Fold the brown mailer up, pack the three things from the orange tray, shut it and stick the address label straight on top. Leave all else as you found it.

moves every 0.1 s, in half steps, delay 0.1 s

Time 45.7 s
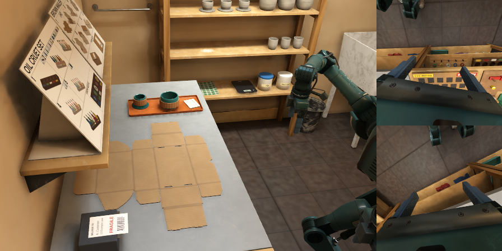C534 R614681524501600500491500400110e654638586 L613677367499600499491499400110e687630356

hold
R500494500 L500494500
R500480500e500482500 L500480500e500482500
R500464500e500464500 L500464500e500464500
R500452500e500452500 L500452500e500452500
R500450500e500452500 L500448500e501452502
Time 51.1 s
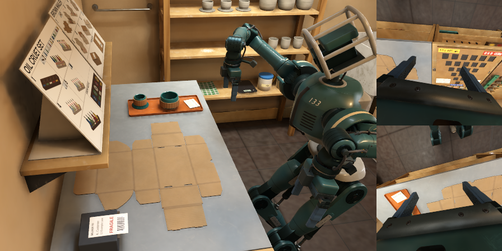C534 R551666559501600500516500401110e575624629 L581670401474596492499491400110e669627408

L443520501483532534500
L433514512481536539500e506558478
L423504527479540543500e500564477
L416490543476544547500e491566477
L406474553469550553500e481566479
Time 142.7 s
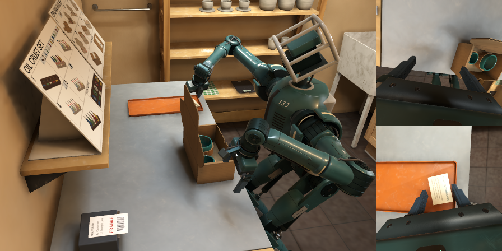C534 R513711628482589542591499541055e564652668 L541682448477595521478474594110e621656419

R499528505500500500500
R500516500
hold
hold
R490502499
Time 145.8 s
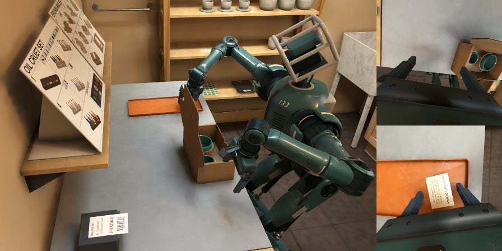C534 R507716627482589541591500541082e560652665 L541682448477595521478474594110e621656419

R499508503
hold
hold
R500500500500500500460
R500500500500500500460
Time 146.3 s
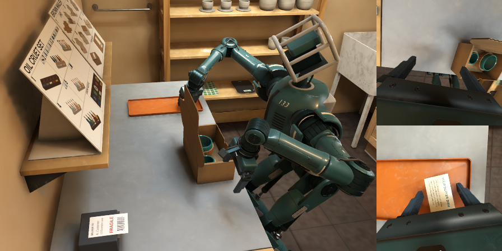C534 R507718628481589541591500541082e560653665 L541682448477595521478474594110e621656419

R500500500500500500460
R500500500500500500460
R500500500500500500460
R500500500500500500490
R500500500500500500490
R500500500500500500490
R500496500
R501478497
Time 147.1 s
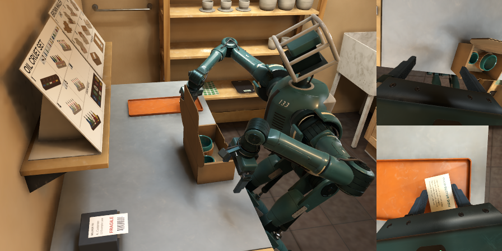C534 R507718628481589541591500541059e560653665 L541682448477595521478474594110e621656419

R501456495
R504436491e507474496
R506430487e505472492
R506454490e503480494
R502484496
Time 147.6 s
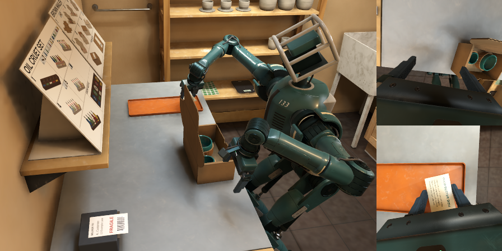C534 R508705626481589541591500541059e561648664 L541682448477595521478474594110e621656419

hold
hold
hold
hold
R475478466500490500500
R451456434500478500500
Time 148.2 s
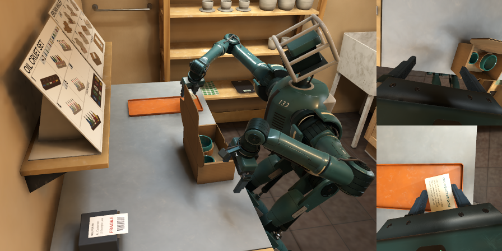C534 R508704625481589541591500541059e561648664 L541682448477595521478474594110e621656419

R440446415500474500500
R443448415500474500500
R458450409500472500500
R477452402501472502500e473466435
R507462403499474503500e483466445
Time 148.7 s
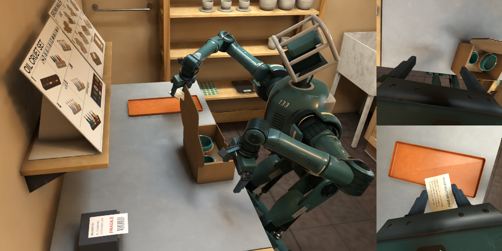C534 R495691603473589536579499562059e551640648 L540682448477595521478474594110e621656419

R533470403498476501500e490470452
R557482408500478500500e495474461
R568488415500480500500e498476462
R570492414500480500500e498476457
R565494410499480498500
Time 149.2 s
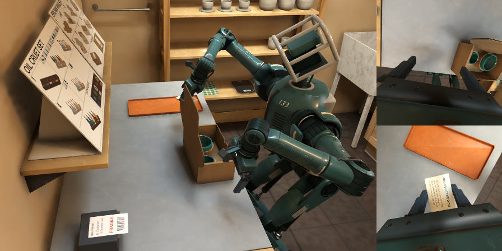C534 R508685577464589529563500578059e548631633 L541682448477595521478474594110e621656419

R555496405499480498500
R545500399499480498500
R530504394500480500500
R520506388500478500500
R512508386500476500500
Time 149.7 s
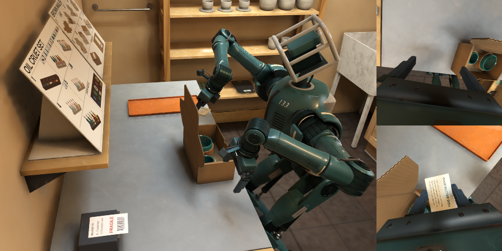C534 R518685553461589523549499587059e546628617 L541682448477595521478474594110e621656419

R508512388498476501500e497504409
R506520392498478501500
R505532402498480501500
R502560436
R500578472500494500500
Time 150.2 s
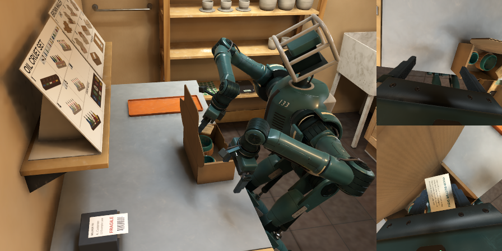C534 R521690526457589515532500595059e544630594 L541682448477595521478474594110e621655419

R499568494
R500542500
hold
hold
R498500501
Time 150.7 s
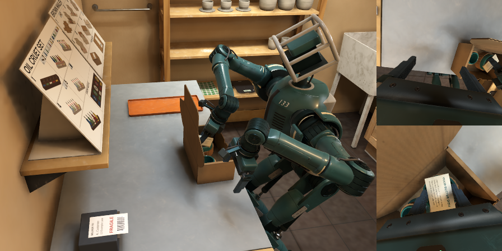C534 R521703524457589514531500595059e542636589 L541682448477595521478474594110e621655419

hold
hold
hold
R500500500500500500517
hold
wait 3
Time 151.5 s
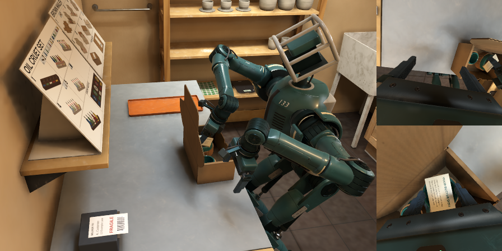C534 R521703524457589514531500595076e542636589 L541682448477595521478474594110e621655419

hold
R500478500
R500438500
R505416501499492498504
R514422508500476496500
R522446513500462493500
